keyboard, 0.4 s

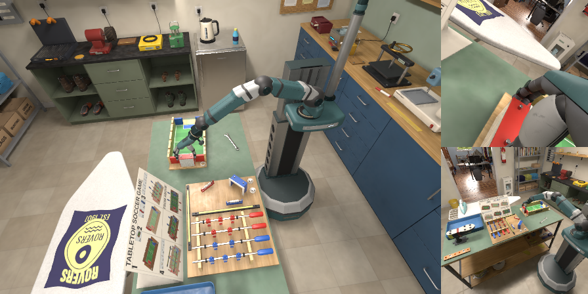R -239 968 817, 1 99 -17, -100 0 -5, 82, tips 15 -2 124, 21 95 126, 4 96 125. Base. Camera 1053, -3 74 68, 100 4 0

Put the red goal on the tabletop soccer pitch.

> z14 thumb 2 -13 -1 index 0 12 -2 middle 0 13 0
